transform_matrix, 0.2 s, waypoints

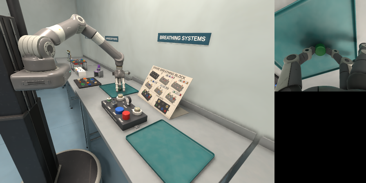R 521 366 35, 0 -4 -100, -8 -100 4, 30, tips 0 -27 175, 30 122 160, 0 26 177, -30 122 159. Base. Camera 355 -786 487, 26 88 -39, 96 -27 4
matrix: 0.996 -0.085 -0.001 0.521 -0.085 -0.996 -0.038 0.366 0.003 0.038 -0.999 0.035; gripper: 0.030; thumb: 0.000 -0.027 0.175; index: 0.030 0.122 0.160; middle: 0.000 0.026 0.177; ring: -0.030 0.122 0.159
base: 0.000 0.000 0.000

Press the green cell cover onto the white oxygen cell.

matrix: 0.996 -0.089 0.000 0.519 -0.089 -0.995 -0.037 0.359 0.003 0.037 -0.999 0.057; gripper: 0.014; thumb: 0.000 0.005 0.160; index: 0.030 0.114 0.165; middle: 0.000 -0.021 0.151; ring: -0.030 0.115 0.165
